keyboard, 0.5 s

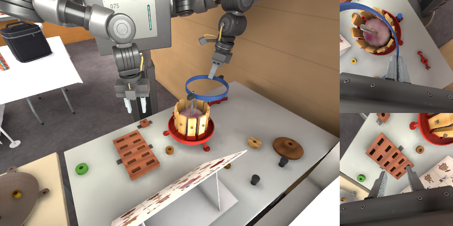R -139 426 519, 0 100 1, 100 0 -1, 44. L 168 383 687, -22 97 6, 33 2 94, 2. Base. Camera 669, -2 65 76, 100 3 0

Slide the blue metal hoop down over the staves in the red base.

R> d75 f46 w14 e46 L> a27 f75 s1 e9 x2
